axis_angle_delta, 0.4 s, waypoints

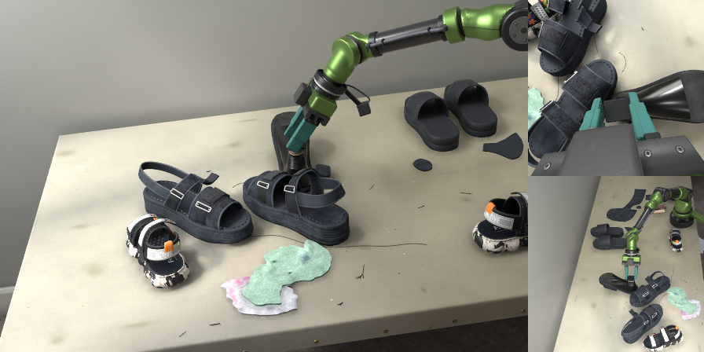R 643 212 741, 41 36 -84, 66 -75 0, 39. Camera -55 1121 1415, 55 -63 -55, -79 -61 -8

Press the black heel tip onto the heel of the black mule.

position: 0.0 0.0 -1.1; gripper: 0.0
